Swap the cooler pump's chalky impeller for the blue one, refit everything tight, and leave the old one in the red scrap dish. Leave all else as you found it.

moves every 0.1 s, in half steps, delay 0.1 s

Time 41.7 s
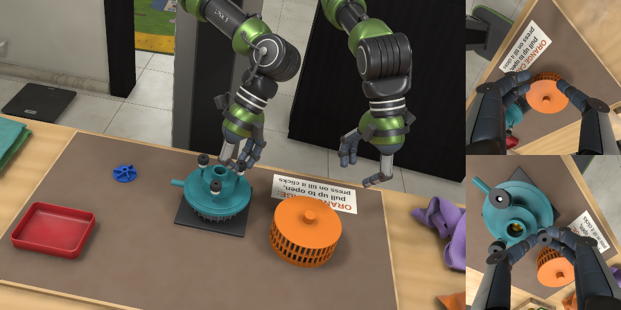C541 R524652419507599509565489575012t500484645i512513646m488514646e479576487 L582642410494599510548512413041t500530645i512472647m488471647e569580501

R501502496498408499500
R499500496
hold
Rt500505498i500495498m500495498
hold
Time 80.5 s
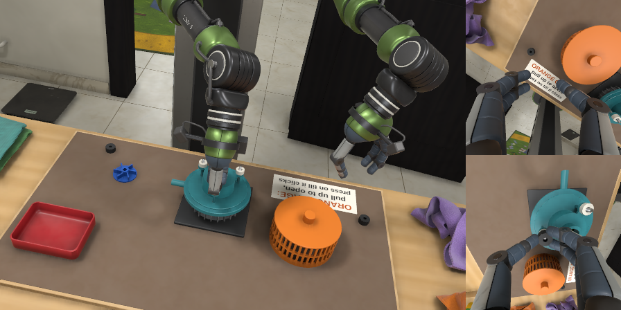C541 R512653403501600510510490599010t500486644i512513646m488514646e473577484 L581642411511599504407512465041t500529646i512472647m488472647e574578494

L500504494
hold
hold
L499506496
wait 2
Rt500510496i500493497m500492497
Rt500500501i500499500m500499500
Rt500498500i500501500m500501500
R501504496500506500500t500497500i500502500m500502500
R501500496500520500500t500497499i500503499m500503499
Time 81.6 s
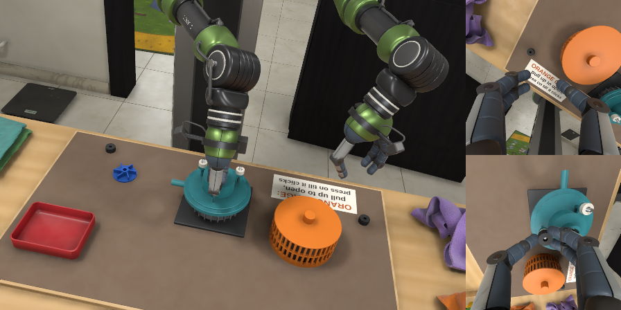C541 R512652403501600510510490599014t500485644i512515646m488516646e473577484 L581641411511599504407512465041t500529646i512472647m488472647e574577494

R501496496502540501500t500494500i500507500m500506500
R499494497503574499500t500494501i500508500m500506500
R499494497503606499500i500507500
R497498497500628500500t500497501i500503500
R497502497499636502500
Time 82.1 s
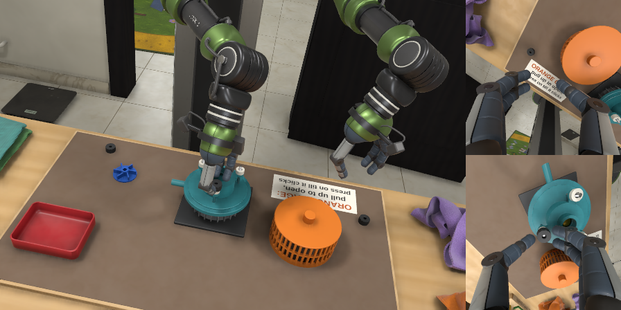C541 R512651403506599509549489587028t500478645i512523646m488522646e475575481 L581642411511599504407512465041t500529646i512472647m488472647e574578494

R499504496501636503500
R501506496502636501500
R501506496502636501500
R501508496502636501500
R502506494502636501500
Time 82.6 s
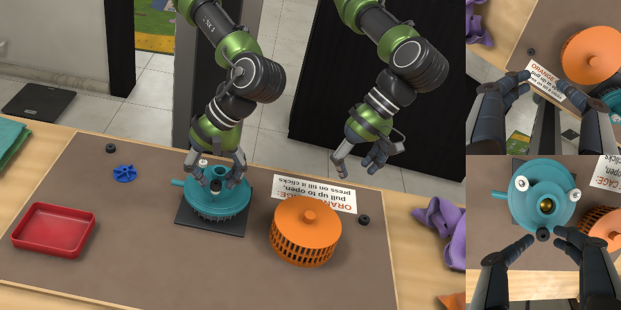C541 R512650404511599500599489500030t500476645i512524646m488523646e482569471 L581642411511599504407512465041t500529646i512472647m488472647e574578494

R502506492502636501500
R502506492502636501500
R502508492502636501500
R504508495502636501500
R504506493503636499500
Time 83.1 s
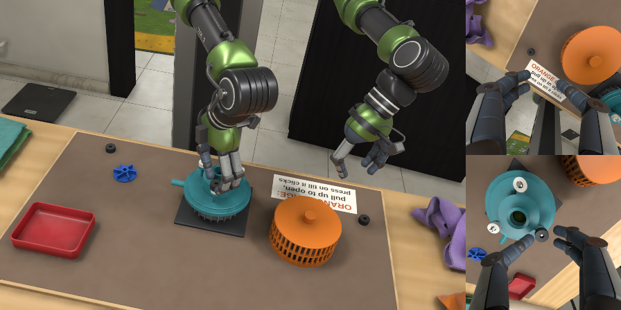C541 R512650404505599490548489413030t500476645i512524646m488523646e483563461 L581642411511599504407512465041t500529646i512472647m488472647e574578494

R504506495501636498500
R502506494501638498500
R501506496503638499500
R502506494503636499500
R502506494501636498500
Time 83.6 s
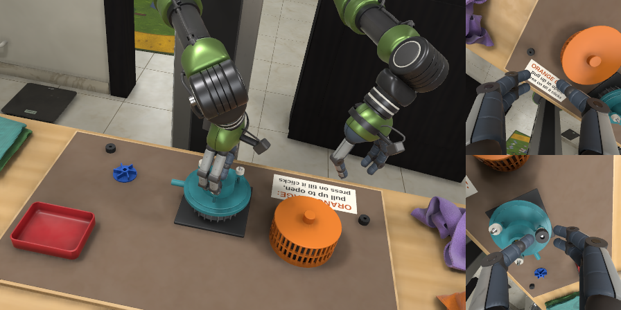C541 R512650403494599490447489416030t500476645i512524646m488523646e476568466 L581642411511599504407512465041t500529646i512472647m488472647e574578494

R502508494501636498500
R502510494501636498500
R500514494501636498500
R500518494500636500500
R500520494498628499500
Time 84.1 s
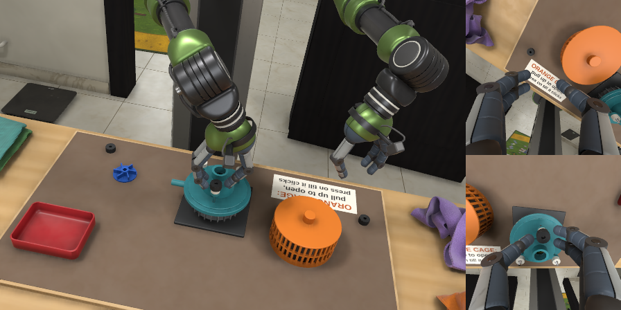C541 R512651403489599501401489505030t500476645i512524646m488523646e471575477 L581642411511599504407512465041t500529646i512472647m488472647e574578494

R502516492498588499500
R504510495499544497500
hold
hold
hold
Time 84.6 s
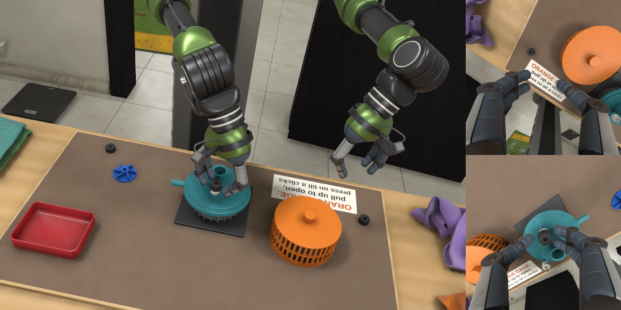C541 R512652403492599507422490561030t500476645i512524646m488523646e470577483 L581642411511599504407512465041t500529646i512472647m488472647e574578494

hold
hold
R499506496
R499506497
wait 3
R499506496499500502500t500503500i500497500m500497500
Rt500511500i500489500m500489500
R502506494
R502506494500498500500t500504500i500490500m500490500
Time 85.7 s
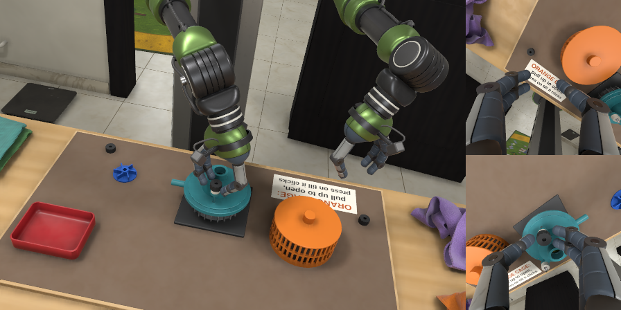C541 R512652403492599506422490561024t500480645i512521646m488520646e470577483 L581642411511599504407512465041t500529646i512472647m488472647e574578494

Rt500498500i500496500m500501500
R499506496500494500500t500502499i500501500m500498499
R501506496500484500500t500507498i500499499m500495498
R501506496500468500500t500511496i500496498m500492497
R501506496500442500500t500511496i500493497m500491497
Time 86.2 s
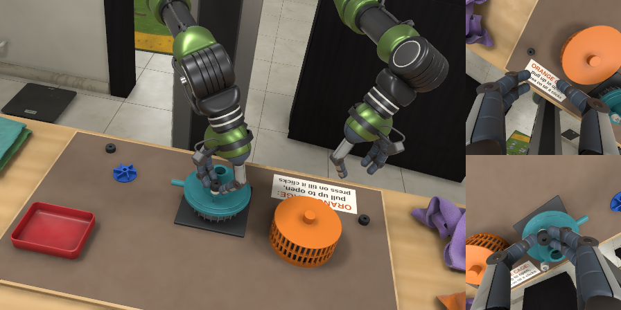C541 R512652403491599506419490558015t500483645i512515646m488516647e470577483 L581641411511599504407512465041t500529646i512472647m488472647e574578494

R501506498502416501500t500509497i500494498m500493498
R501506498502390501500t500507498i500496499m500494498
R499506497500372500500t500508498i500496499m500493498
R499506497501362498500t500509497i500495499
R499508497501360498500t500510496i500494498m500492497
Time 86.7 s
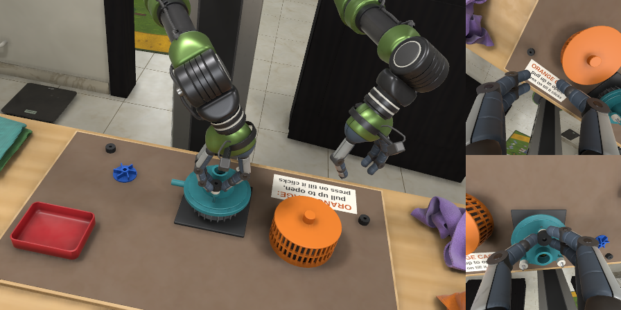C541 R512652404489599499401489495014t500484645i512514646m488516647e471574476 L581642411511599504407512465041t500529646i512472647m488472647e574578494

R499508496502360501500t500511496i500495498
R497508495502360501500
R498508493501360503500
R497510491501360503500
R497510489501358503500
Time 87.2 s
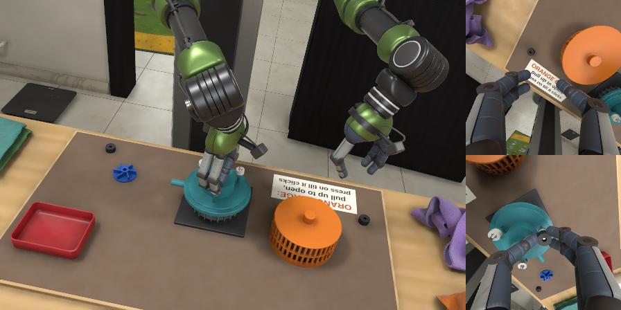C541 R512652404496599489458489410013t500484645i512513646m488515646e477567464 L581642411511599504407512465041t500529646i512472647m488472647e574578494

R497510489501358503500
R498510487499360502500
R498508487499360502500
R498508487499360502500
R498508487499358504500
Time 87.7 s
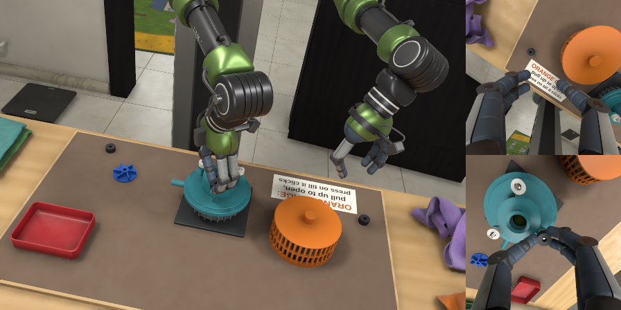C541 R512652404508599492561489422013t500484645i512513646m488515646e483563461 L581641411511599504407512465041t500529646i512472647m488472647e574577494

R500506487497358503500
R500506487497360501500
R501506490497360501500
R501506490497358501500
R503504490496358501500
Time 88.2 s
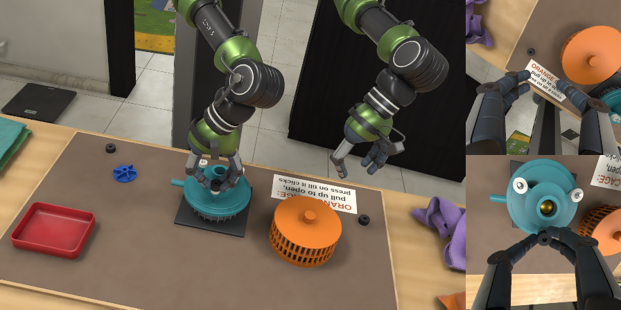C541 R511652404511599503598488517013t500484645i512513646m488515646e482569471 L581641411511599504407512465041t500529646i512472647m488472647e574578494

R503504490496358499500
R504504493496360499500
R504504493496368499500
R502504492496408501500
hold
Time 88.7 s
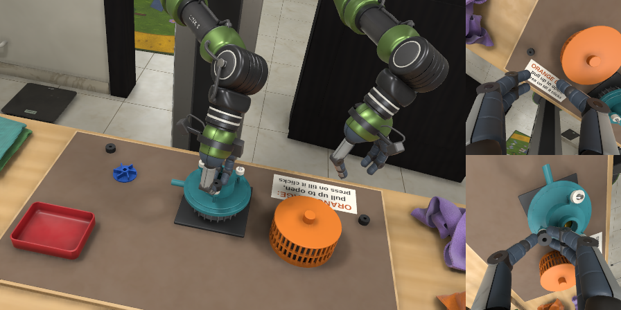C541 R512652403503599511530488595013t500484645i512513646m488515646e474576482 L581642411511599505407512465041t500529646i512472647m488472647e574578494

R502504494498486499500
hold
hold
Rt500507497i500495498m500493498
R501504496500504500500t500502499i500498499m500498499
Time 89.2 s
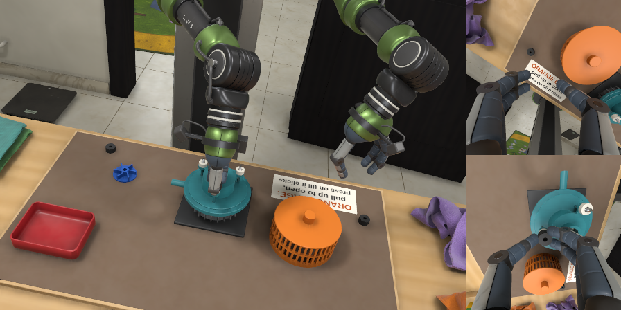C541 R512652403501599510511490599013t500485645i512514646m488516647e473577484 L581642411511599504407512465041t500529646i512472647m488472647e574578494

R501500496500518500500t500499500i500501500m500501500
R501496496502538501500t500498500i500502500m500502500
R499492496503574499500t500497500i500504500m500503500
R499492497503608499500t500496500i500504500m500504500
R499496497500628500500t500494500i500505500
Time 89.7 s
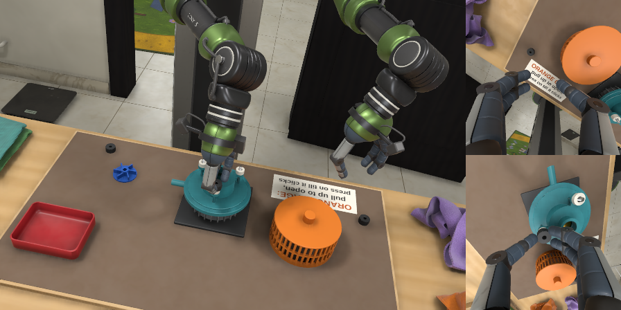C541 R512650403505599510540489591019t500482645i512517646m488519647e474576483 L581641411511599504407512465041t500529646i512472647m488472647e574578494

R499502497499636502500t500496500
R499506496499636502500i500503500
R499506496501636503500
R501506496502636501500
R502506494502636501500
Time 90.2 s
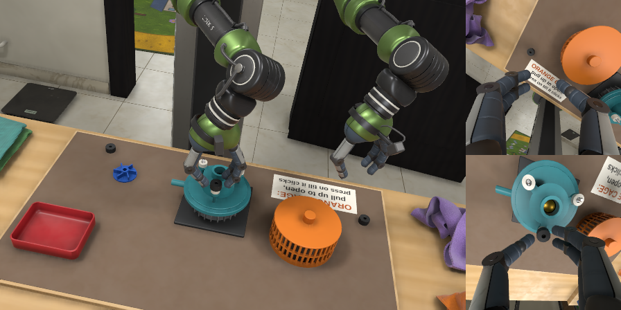C541 R511650404511599501599489511027t500477645i512521646m488522647e481571473 L581642411511599504407512465041t500529646i512472647m488472647e574578494

R502508494502636501500
R502508494502636501500
R504508495502636501500
R502506492500636500500
R502506492501636498500
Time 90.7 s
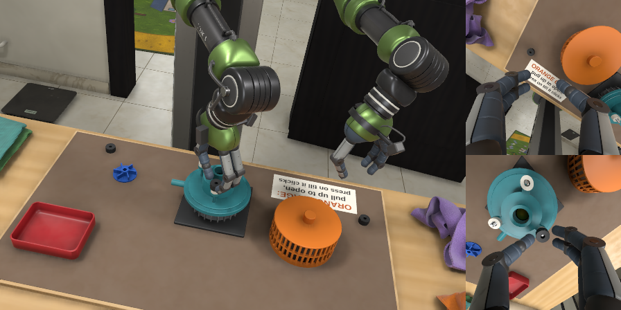C541 R512650404506599491557489419027t500477645i512522646m488522647e483564463 L581642411511599504407512465041t500529646i512472647m488472647e574578494

R502506494503638499500
R503506497503638499500
R504506495503636499500
R504506495501636498500
R502506494501636498500
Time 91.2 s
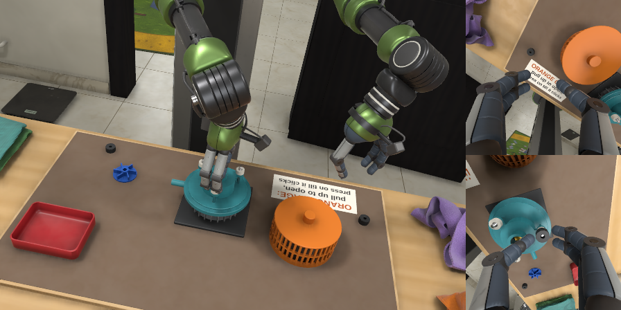C541 R512650404495599490457489411027t500477645i512522646m488522647e477567464 L581642411511599504407512465041t500529646i512472647m488472647e574578494

R502506494501636498500
R502506494501636498500
R500510494501638498500
R500516494501638498500
R500520494501636498500
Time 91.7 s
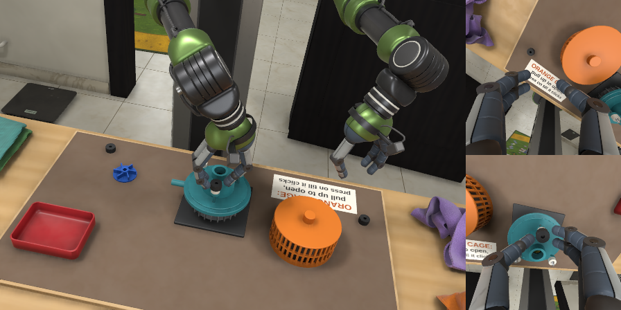C541 R512650404489599499401489495027t500477645i512522646m488522647e472574476 L581642411511599504407512465041t500529646i512472647m488472647e574578494

R502520494499628497500
R502514492498588499500
R504510495498544499500
hold
hold
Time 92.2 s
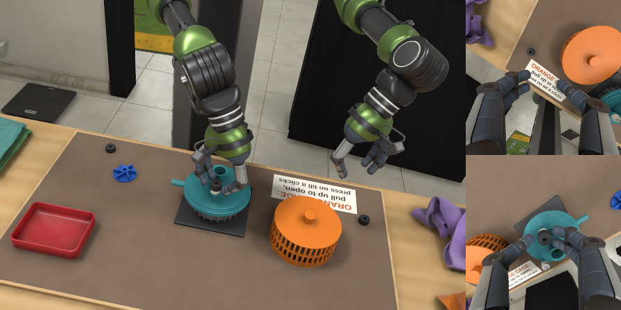C541 R512652403492599506422490561027t500477645i512522646m488522647e470577483 L581642411511599504407512465041t500529646i512472647m488472647e574578494

R499506496
Rt500504500i500497500m500495499
Rt500511500i500489500m500489499
Rt500503499i500498500m500497499
R499506496500498500500t500502500i500498500m500498500
Rt500499500i500495500m500501500
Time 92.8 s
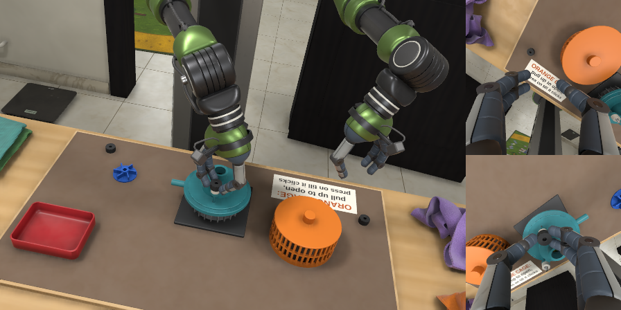C541 R512652403492599506422490561017t500482645i512516646m488517646e470577483 L581642411511599504407512465041t500529646i512472647m488472647e574578494

R499506496500498500500i500496500
R501506496500494500500i500495500
R501506496500484500500t500503499i500499499m500499499
R502506494502468501500t500506498i500497499m500496499
R501506496502442501500m500497499
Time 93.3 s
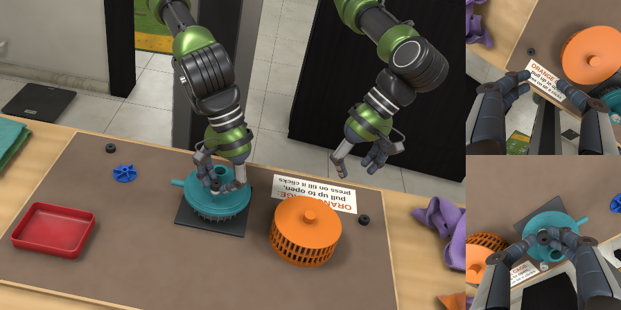C541 R512652403491599505418490556017t500482646i512514647m488517646e470577483 L581641411511599504407512465041t500529646i512472647m488472647e574578494

R501506496502416501500i500497499
R501506498500390500500t500505498m500497499
R501506498500372500500t500506498i500496498m500496499
R501506498501362498500t500507498
R499506497503360499500t500508497i500496498m500495498
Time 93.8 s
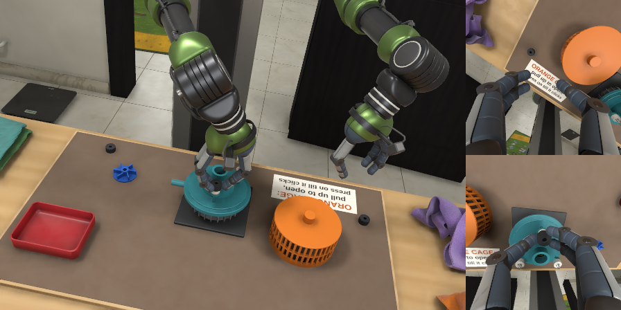C541 R512652403489599497402488484014t500483645i512513646m488515646e471574477 L581642411511599504407512465041t500529646i512472647m488472647e574578494

R497506497502360501500t500509496i500496498m500495498
R497508495502360501500t500509497
R498508493502360501500i500496499
R497508491501360503500
R497508491499360502500
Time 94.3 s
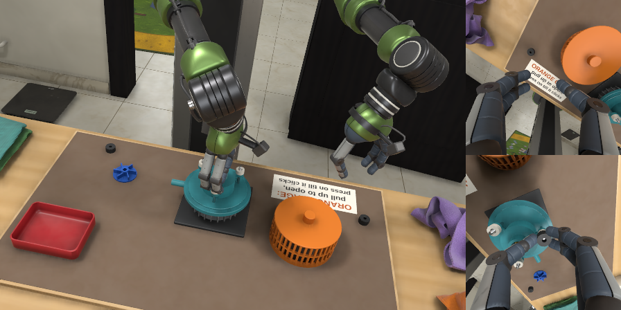C541 R512652404497599489469489406013t500483645i512512646m488514645e477567464 L581642411511599504407512465041t500529646i512472647m488472647e574578494

R497508489499360502500
R497508489499360502500
R498508487499360504500
R498506487499358504500
R498506487499358504500
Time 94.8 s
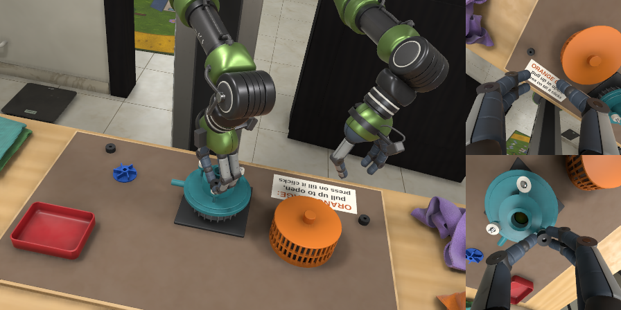C541 R512652404509599492569488428013t500483645i512512646m488514645e483563462 L581642411511599504407512465041t500529646i512472647m488472647e574578494

R498506487499358504500
R498506487497360503500
R500504487497360501500
R502504488497360501500
R502504488496358501500
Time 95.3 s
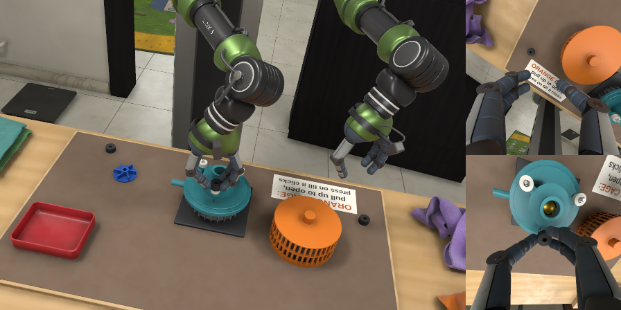C541 R511652404511599504595488528013t500484645i512513646m488515646e481569471 L581641411511599504407512465041t500529646i512472647m488472647e574578494

R503504490496358499500
R505504491498360499500
R505504491498368499500
R502504492497408501500
hold
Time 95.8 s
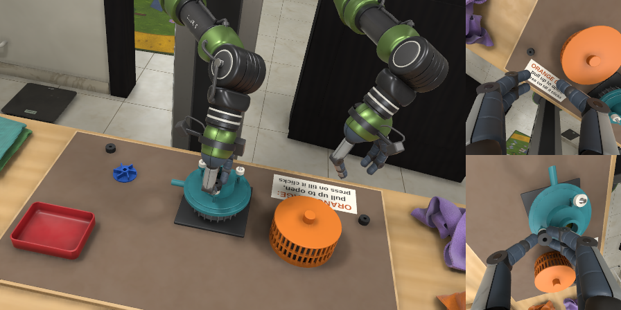C541 R511652403502599511522488597013t500484645i512513646m488515646e475576482 L581641411511599504407512465041t500529646i512472647m488472647e574578494

R502504494498486499500t500505498
Rt500506498i500494498m500493498
Rt500507497
Rt500505498i500495498m500495498
R501504496500502500500t500502499i500498499m500498499
R501504496500506500500t500499500i500501500m500501500
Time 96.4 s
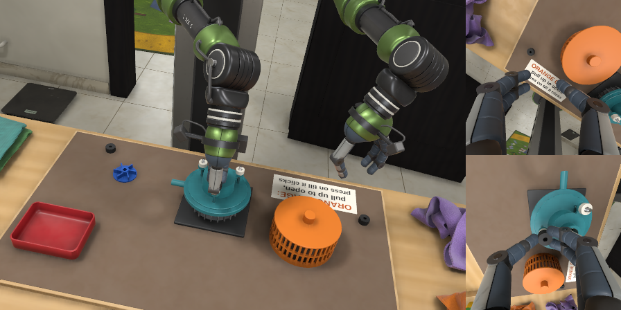C541 R512652403501599510510490599013t500485645i512514646m488516646e473577484 L581641411511599504407512465041t500529646i512472647m488472647e574578494

R501500496500520500500t500498500i500502500m500502500
R501496496502540501500t500497500i500503500m500503500
R499494497502574501500t500496500i500504500m500504500
R499494497502606501500t500495500i500507499m500504500
R499498497500628500500i500506500
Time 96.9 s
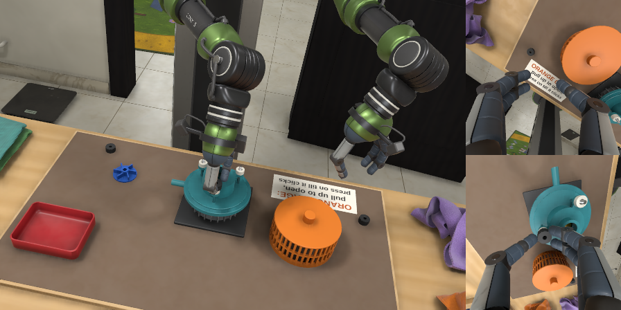C541 R512650403504599510533489594020t500481645i512517647m488519646e474576483 L581641411511599504407512465041t500529646i512472647m488472647e574577494

R499502497500636500500i500503500
R499504496500636500500
R499504496501636503500
R499506496502636501500
R501506496502636501500
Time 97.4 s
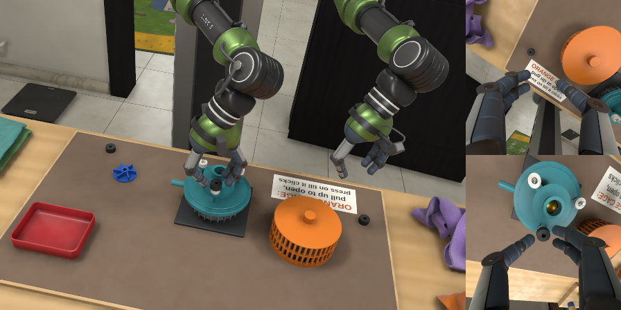C541 R511649403511599502597489521027t500478645i512522646m488522646e481571473 L581642411511599504407512465041t500529646i512472647m488472647e574578494

R502508494502636501500
R502508494502636501500
R504508495502636501500
R502508494502636501500
R504506493503636499500
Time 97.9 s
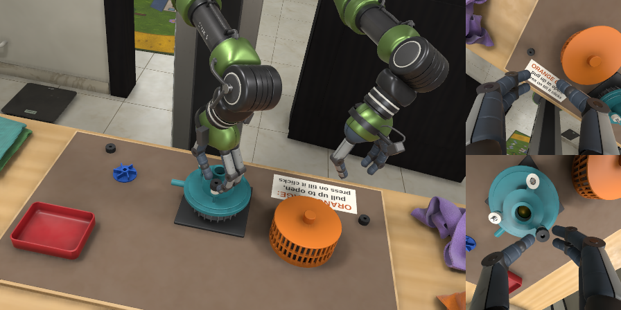C541 R512650404507599491565489425027t500478645i512522646m488522646e483564463 L581642411511599504407512465041t500529646i512472647m488472647e574578494

R502506494503636499500
R504506495503636499500
R502506494501636498500
R502506494501636498500
R502506494501638498500
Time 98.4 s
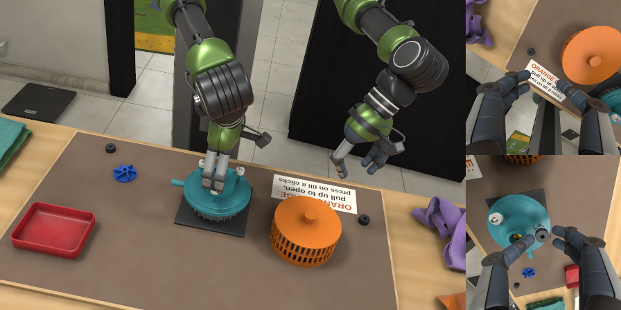C541 R512649404496599489467489406027t500478645i512522646m488522646e477567464 L581642411511599504407512465041t500529646i512472647m488472647e574578494

R502506494503638499500
R502506494501636498500
R502510494501636498500
R502514494501636498500
R500518494500636500500
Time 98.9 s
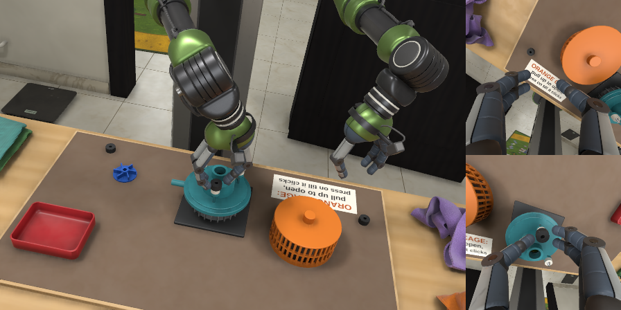C541 R512650403489599498402489484027t500478645i512522646m488522646e471574476 L581642411511599504407512465041t500529646i512472647m488472647e574578494

R500520494500628500500
R502516492499588497500
R504510495499544497500
hold
hold
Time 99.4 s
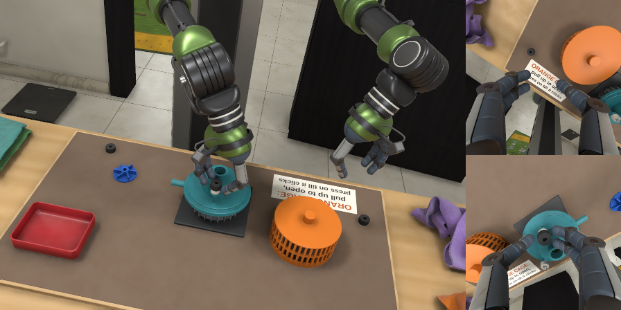C541 R512652403492599507421490560027t500478645i512522646m488522646e470577483 L581641411511599504407512465041t500529646i512472647m488472647e574578494

hold
Rt500503500i500496500m500497500
R499508496499498502500t500510500i500489500m500489500
Rt500501500i500498500m500499500
Rt500501500i500498500m500499500
R501506496500498500500t500499500i500499500m500499500
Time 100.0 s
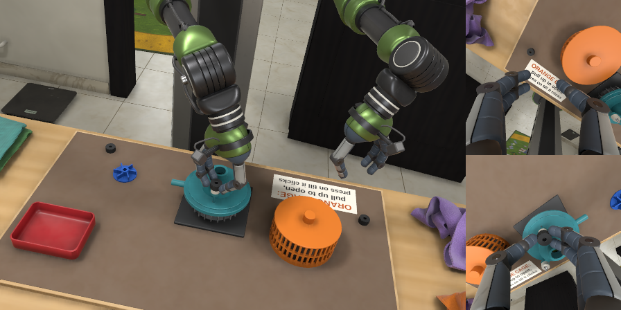C541 R512652403491599506421489561016t500483645i512516647m488517647e470577483 L581642411511599504407512465041t500529646i512472647m488472647e574578494

R501506496500494500500t500505499i500496499m500495499
R501504496500484500500t500508498i500493498m500493498
R501506496500470500500t500510497i500492498m500492498
R501506496500442500500t500505498i500496498m500495498
R501506498500414500500i500497499
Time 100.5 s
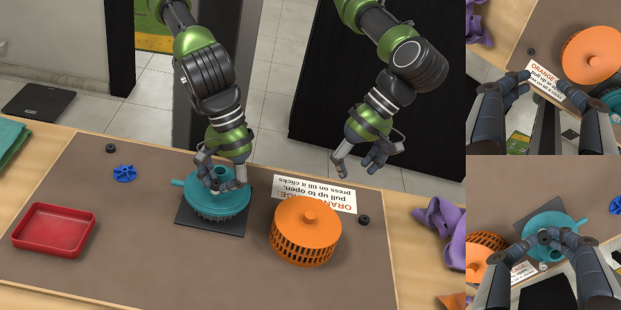C541 R512652403490599505416489553014t500484645i512514646m488516646e470577483 L581642411511599504407512465041t500529646i512472647m488472647e574578494

R499506497502388501500
R501506498502372501500t500506498
R501506498501364498500t500507498i500496499m500495499
R499506496501360498500t500508497
R499508496502360501500t500509497i500495498m500494498
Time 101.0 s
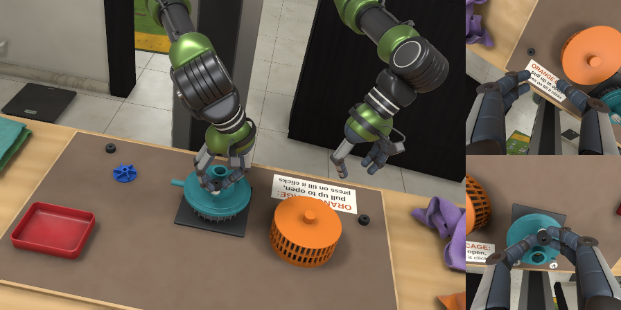C541 R512652404489599496404488473014t500484645i512513646m488515646e472573474 L581642411511599504407512465041t500529646i512472647m488472647e574578494

R497508495502360501500
R498508493502360501500
R499510491502360501500t500508497
R499510489499360502500
R497510489499360502500
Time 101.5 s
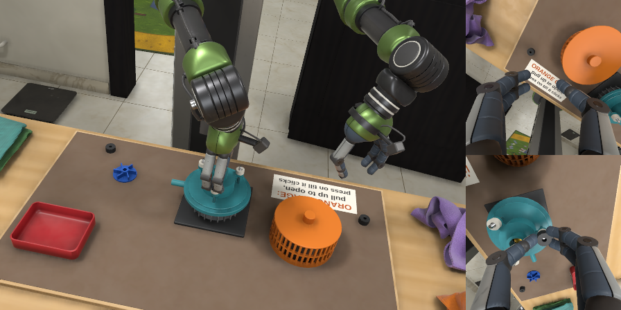C541 R512652404499599489480489403013t500484644i512513646m488515646e478565463 L581642411511599504407512465041t500529646i512472647m488472647e574578494

R497510489499360502500
R497508489499360502500
R498508487499360504500
R498508487497360503500
R499506489497358501500
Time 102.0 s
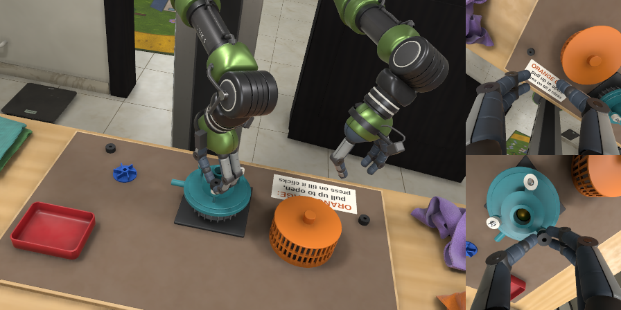C541 R512652404510599494577489437013t500484644i512513646m488515646e483564463 L581642411511599504407512465041t500529646i512472647m488472647e574578494

R499506489497358501500
R501506490497358501500
R501506490497360501500
R501506490497360501500
R502506492497360501500
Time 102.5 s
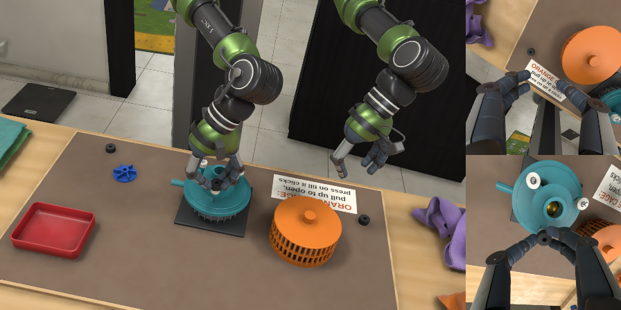C541 R511652403511599505591488539013t500484644i512513646m488515646e480571474 L581641411511599504407512465041t500529646i512472647m488472647e574578494

R502506492497360501500
R502504492498368499500
R502502492498408499500
R502500494
hold
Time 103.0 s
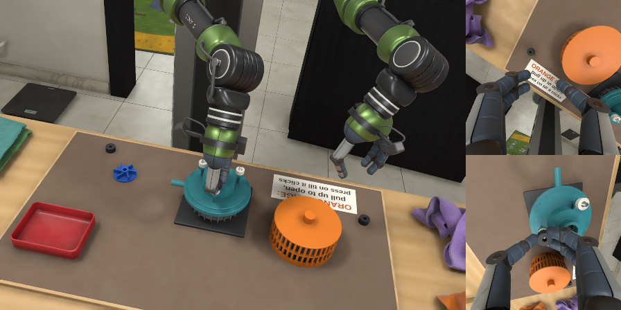C541 R512652403502599511516489598013t500485644i512513646m488515646e474576483 L581641411511599504407512465041t500529646i512472647m488472647e574578494

hold
hold
R499494496 L487506496t500504500i500496500m500496500
R497480497500502500500t500506499i500496499m500495499 L469506498t500511500i500489500m500489500
R485466500500510500500 L439508499499500502500t500510500m500490500
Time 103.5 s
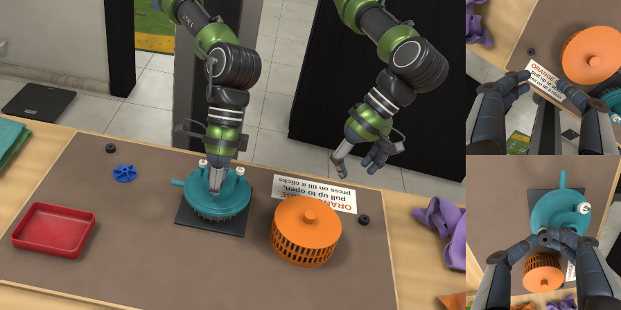C541 R512651403501599511510489599013t500485644i512513646m488515646e473577484 L581642411511599504407512465042t500530646i512471647m488471647e573578494

R467464506500522500500t500506498 L409510502
R429474513500546500500m500494498 L379512503499500504500
R394490523502572501500 L360514503499500504500
R374508527502596501500 L351514505498500506500
R374518527502610501500t500507497i500494498m500493497 L350514504
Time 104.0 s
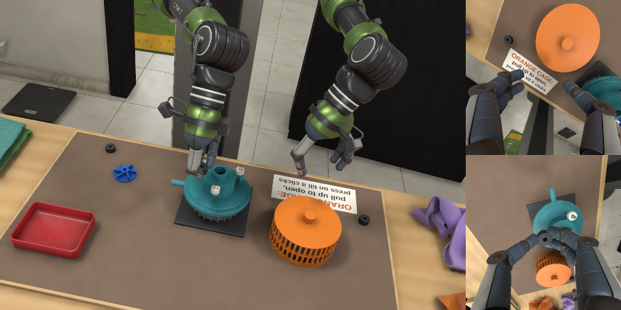C541 R501643406504599510535490593013t500485644i512514646m488516646e468579490 L560643412510599504407511465061t500540646i512461647m488461647e568579497

R388528523502618501500 L350514504498500506500
R403534519502622501500 L352514503498500506500
R419540516502624501500 L365514503498500506500
R429542513503624499500 L384514502498500506500
R435544513501624496500 L415512502
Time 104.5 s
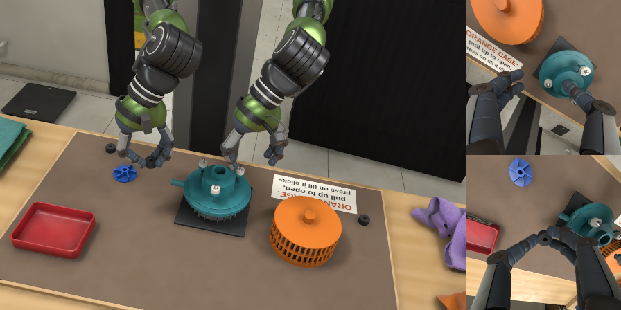C541 R476648411512599503595488530012t500485644i512514646m488515646e463580492 L526645414507600503407508465061t500540646i512461647m488461647e560578497

R437544513501624496500 L446508499
R439544512499624496500 L471506499
R439544512499624496500 L486506498
R439544512499624497500
R439544512500624500500
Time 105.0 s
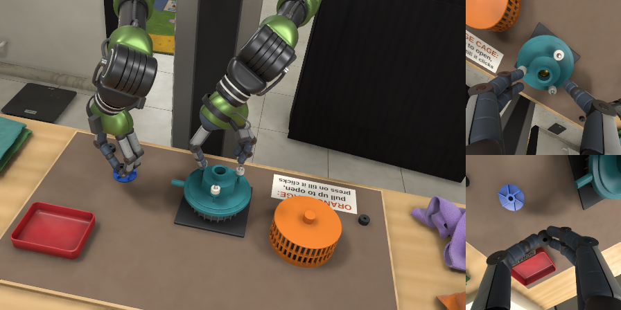C541 R462657415513599490578484439012t500485644i512514646m488515646e460579488 L513646415506600502407506465061t500540646i512461647m488461647e557577495

R440544510502624501500
R440546510504624501500
R441546508506622500500
R444548509509614499500
R455552504509592499500
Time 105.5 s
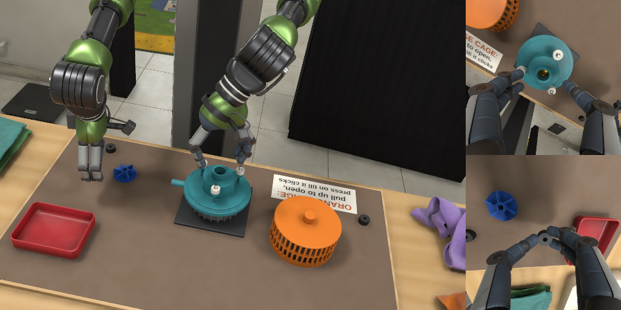C541 R448666418500599485494485401012t500485644i512514646m488515646e455578484 L513646415505600502407506465061t500540646i512461647m488461647e557577495

R468558502509566497500
R482556496507536498500
R494548494505514497500
R498532493
R500518494
